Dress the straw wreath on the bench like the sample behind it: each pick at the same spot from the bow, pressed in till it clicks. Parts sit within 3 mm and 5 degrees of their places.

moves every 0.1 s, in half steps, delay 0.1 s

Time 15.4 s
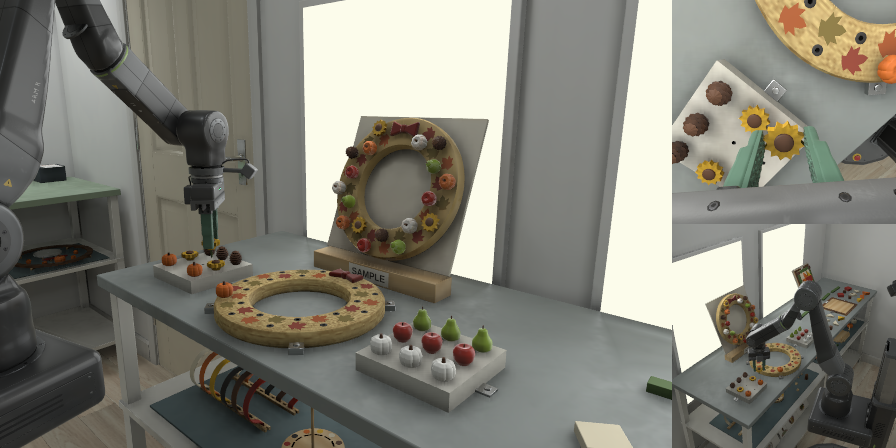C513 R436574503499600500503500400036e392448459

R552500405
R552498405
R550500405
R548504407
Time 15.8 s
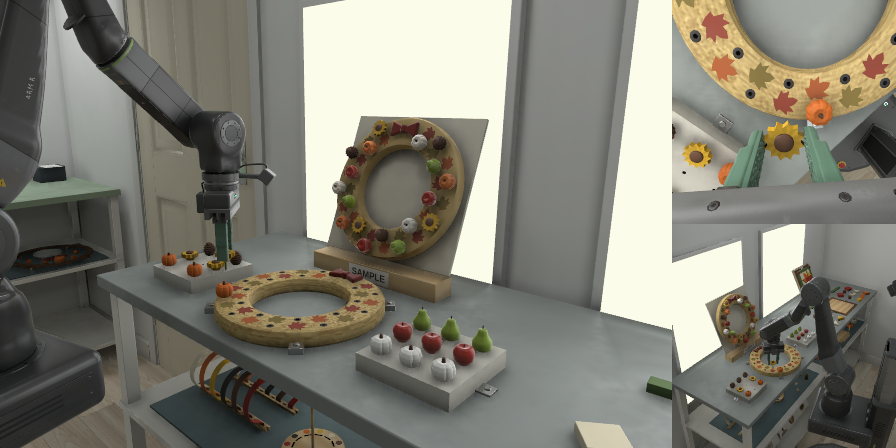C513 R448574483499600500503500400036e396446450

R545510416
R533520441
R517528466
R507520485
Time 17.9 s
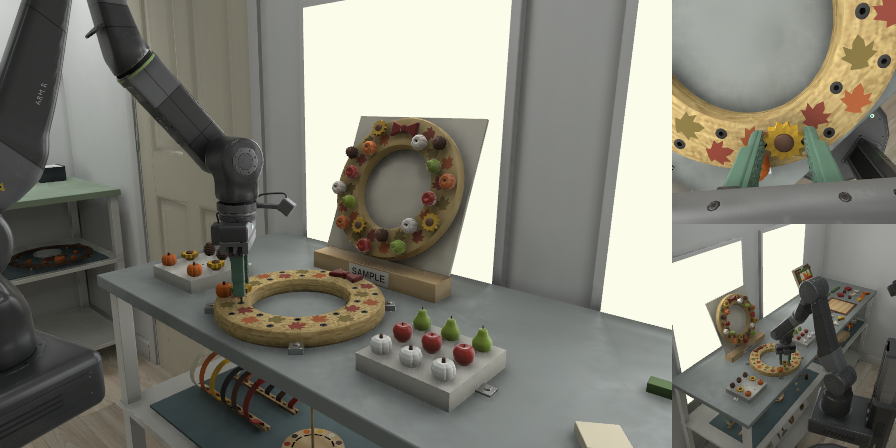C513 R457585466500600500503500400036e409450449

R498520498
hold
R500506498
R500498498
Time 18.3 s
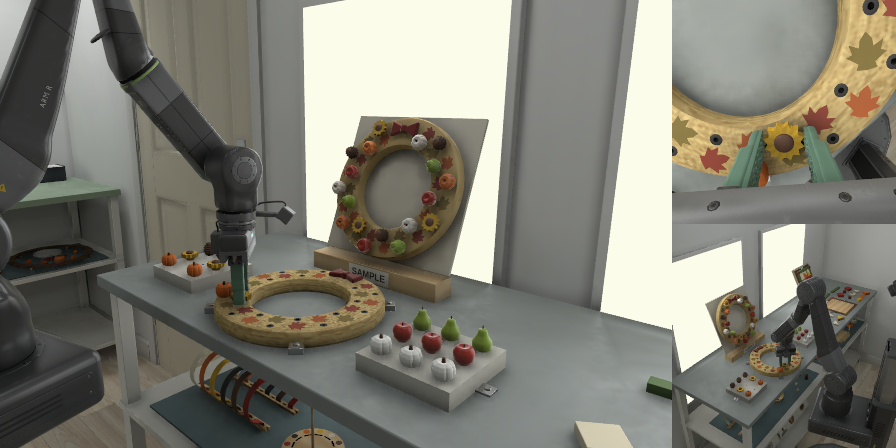C513 R457588466500600500503500400036e411451451

R500496498
hold
hold
R500496498500500500511
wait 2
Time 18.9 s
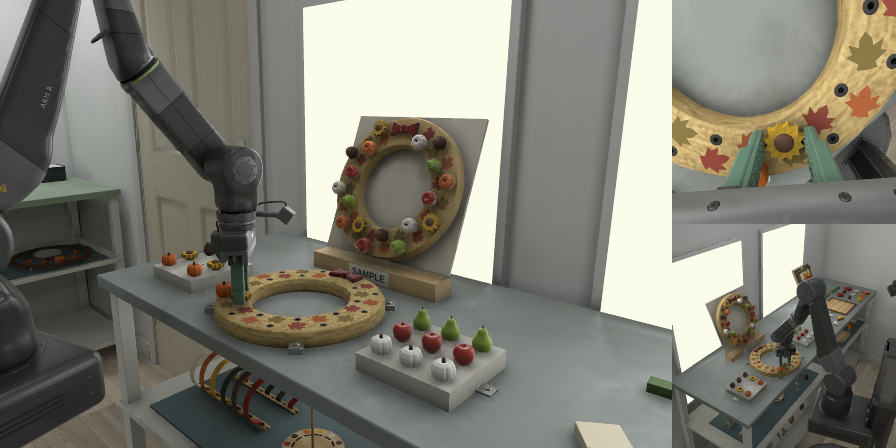C513 R457588466500600500503500400036e410451450

hold
hold
R498498500
R498486500
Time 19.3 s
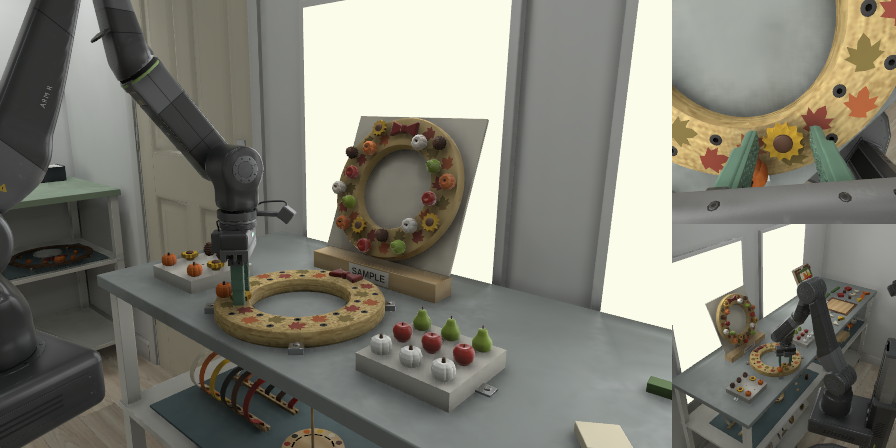C513 R457588466500600500503500400047e410451450

R498464500
R489458513500502500500
R475470534500504500500
R461484560500506500500
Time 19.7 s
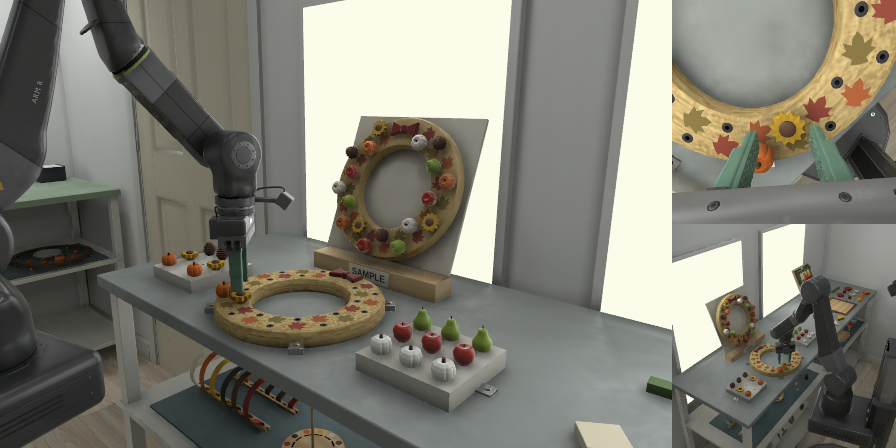C513 R456581468500600500502500400047e406448447

R451494577500506500500
R445498585500506500500
R444500587500506500500
R444500587502506500500
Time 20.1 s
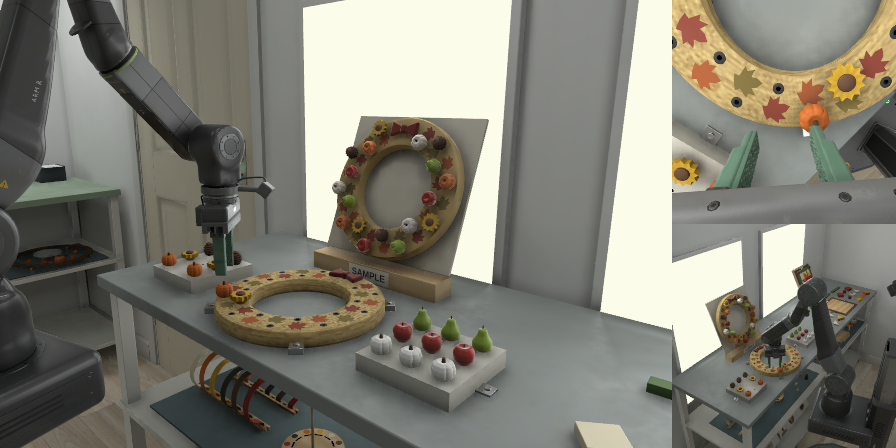C513 R445580485500600499497499400047e399448453

R444500587502506500500
R446498587500508502500
R446500587500508502500
R446500587502506500500
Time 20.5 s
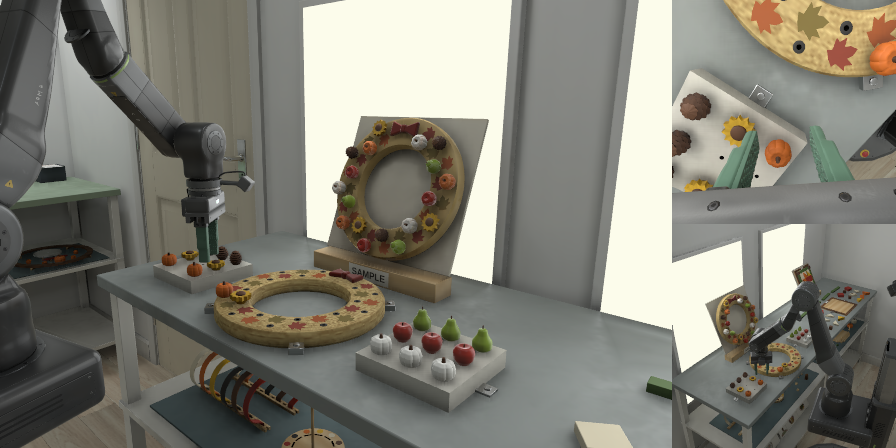C513 R433580505500600499492499400047e393449461

R443500585502506500500
R445500583502506500500
R449502579500506502500
R458508566500504502500
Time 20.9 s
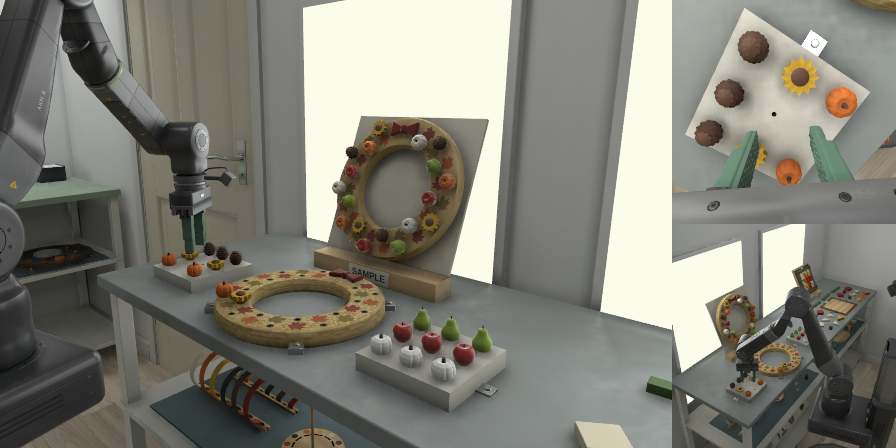C513 R421580524501600499487499401047e388453470

R470518545502502500500
R484518524
R495508507
hold
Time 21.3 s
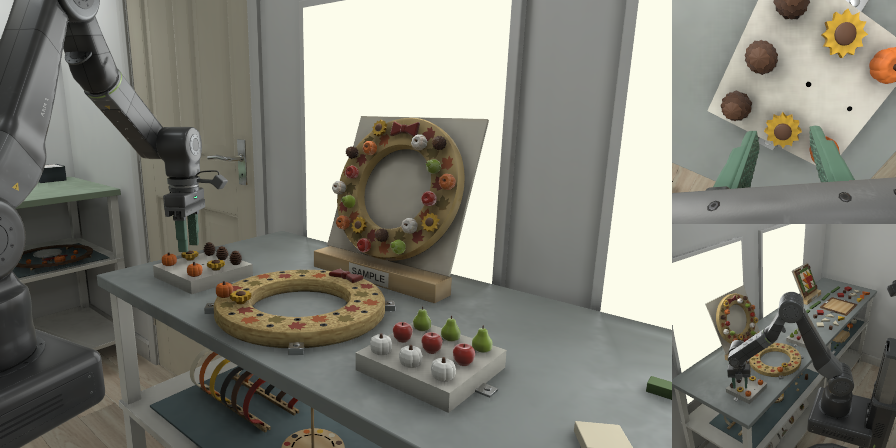C513 R415583533500600499485500401047e385457477

R500498498
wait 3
R502498496
hold
hold
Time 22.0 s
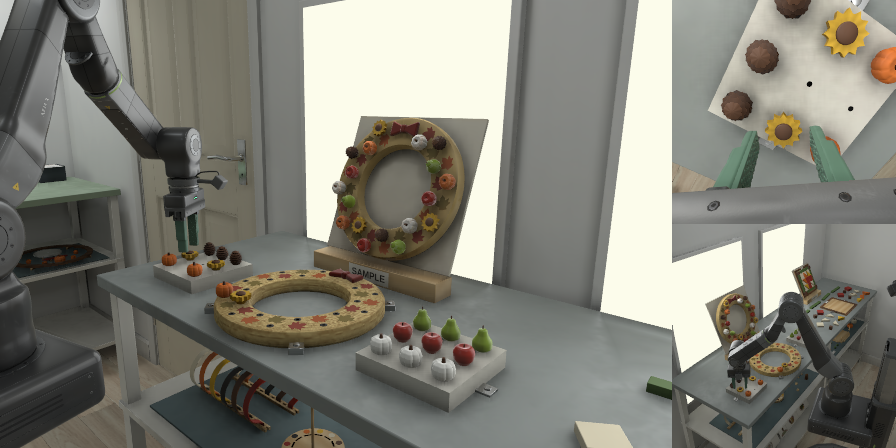C513 R416583533500600500486500401047e385457478

hold
R500516498
R500530500
R500524500
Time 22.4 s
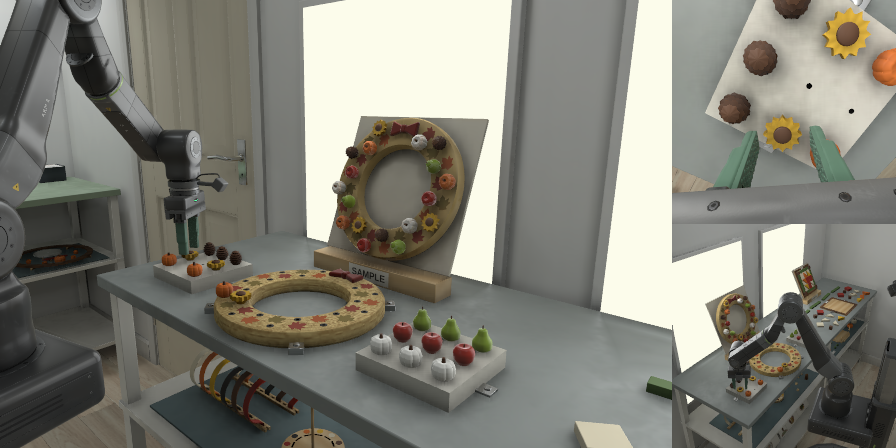C513 R416586533500600500486500401047e385457478

R500512498
hold
hold
R500498498500500500478
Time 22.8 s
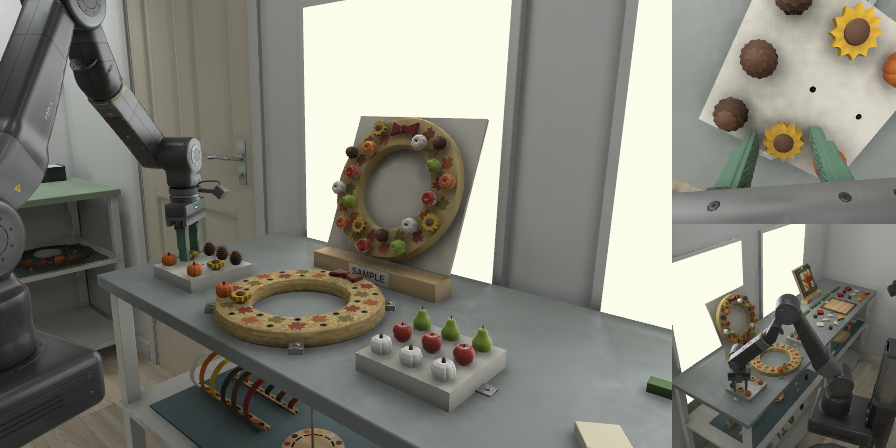C513 R416589533500600500486500401047e386459481

hold
hold
hold
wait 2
R500496498500500500490
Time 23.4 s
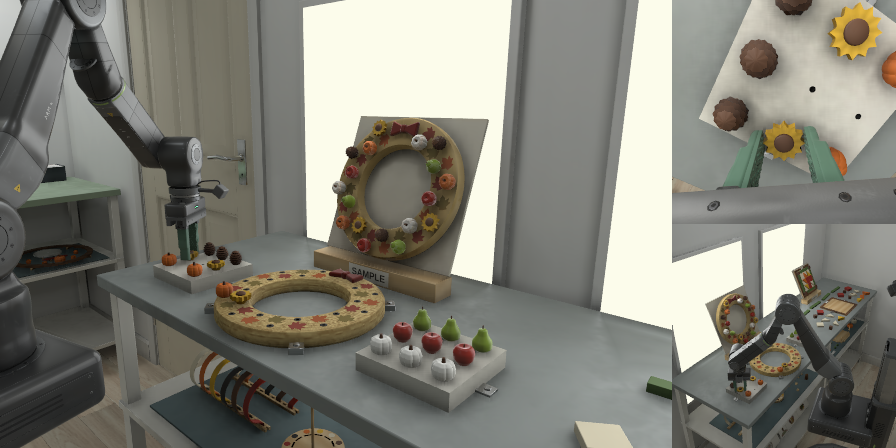C513 R416588533500600500486500401036e386459481

R500474498500500500490
R502452498
R515438493
R537438487
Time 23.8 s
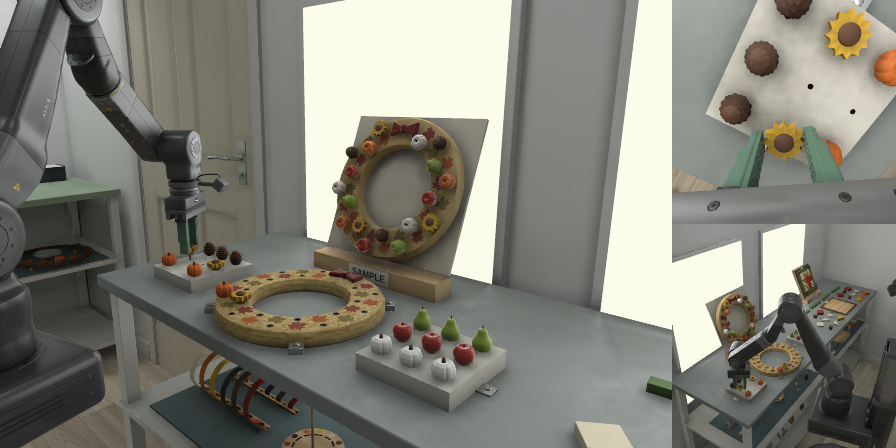C513 R416583533500600500486500401036e385457478

R568456478
R594478470
R605492467
R607498464
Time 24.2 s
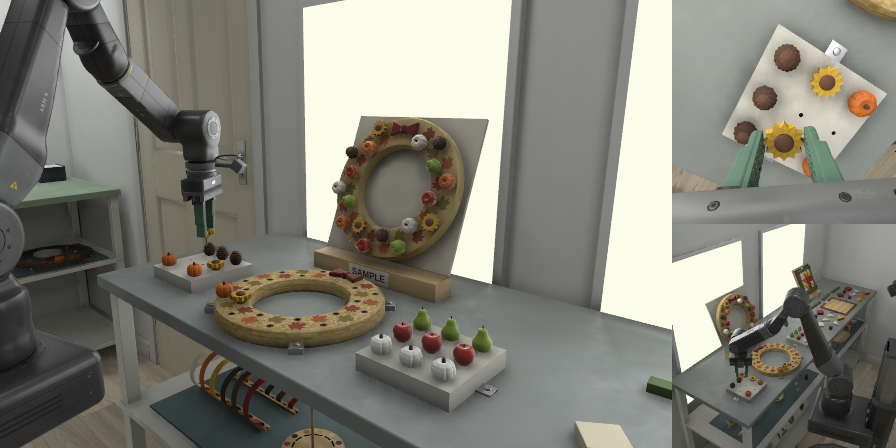C513 R430574528500600500486500401036e391454471

R605498467
R605500467
R605500467
R605500467
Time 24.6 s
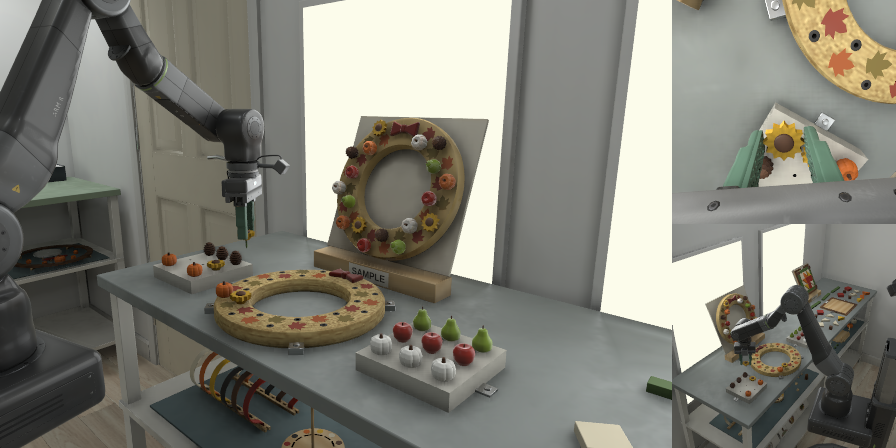C513 R453574521500600500486500401036e403457470

R605498465
R603498465
R599502467
R592510472
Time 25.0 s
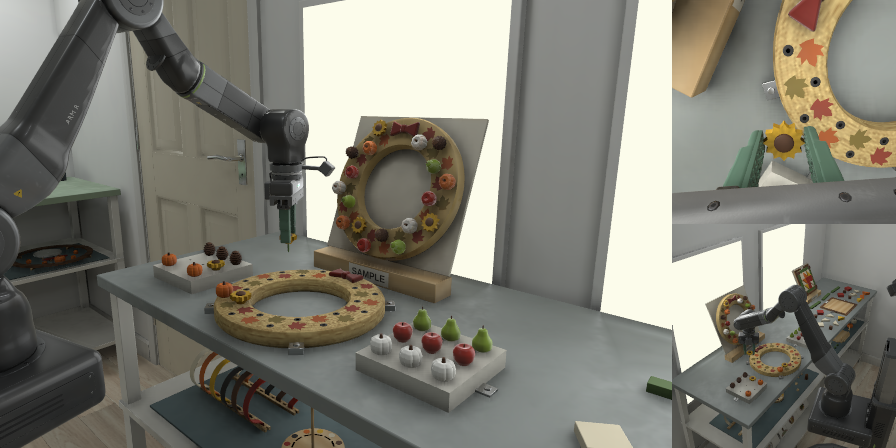C513 R477574514500600500486500401036e416462469

R566522480
R537530487
R514520495
hold
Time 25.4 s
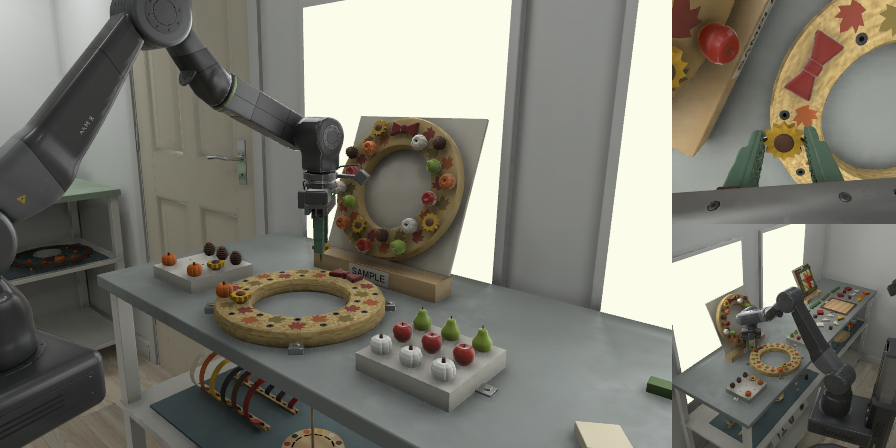C513 R492578509500600500486500401036e426469470

hold
R496498498
R496500498
R498510498
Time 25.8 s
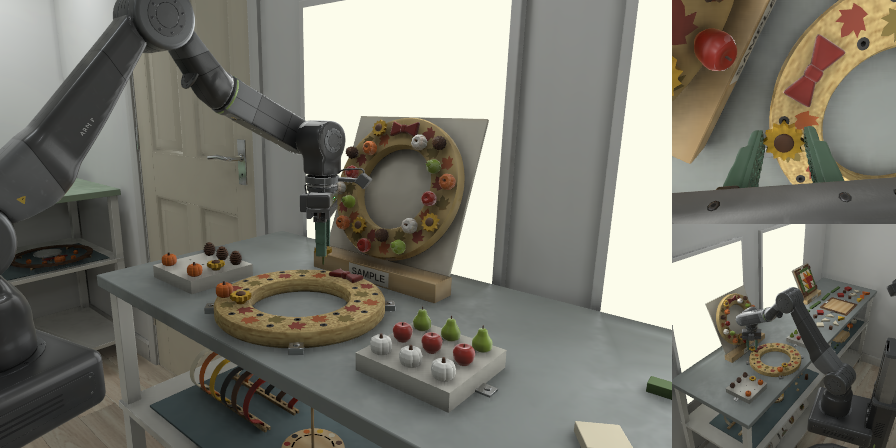C513 R493579509500600500486500401036e426469470

R498520498
R498526498
R498530500
R498532500
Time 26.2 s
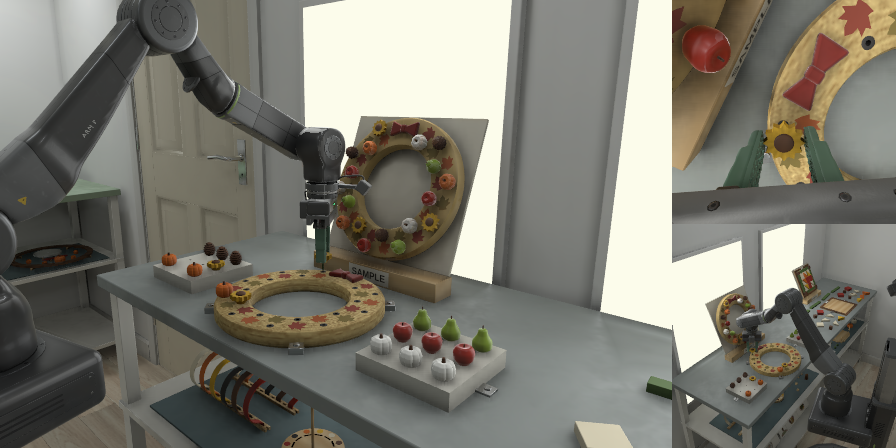C513 R493583509500600500486500401036e427471471

R498528498
R498520498
hold
R498506498
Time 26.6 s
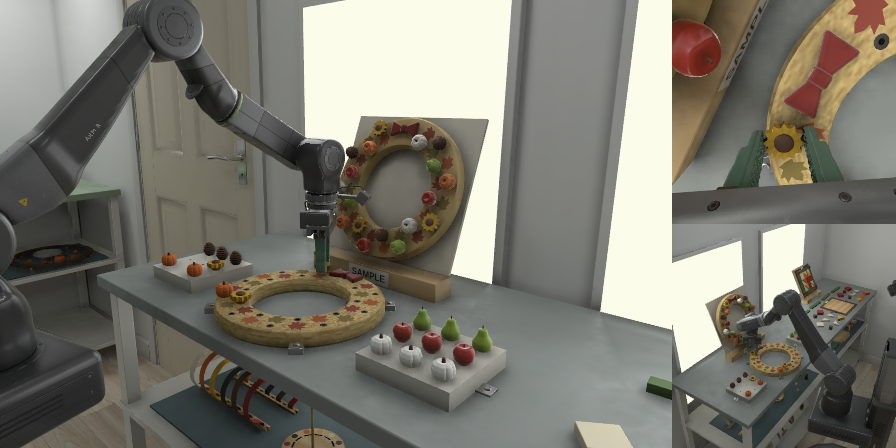C513 R493588509501600500486500401036e429473473

R498496498
R498494498
hold
hold
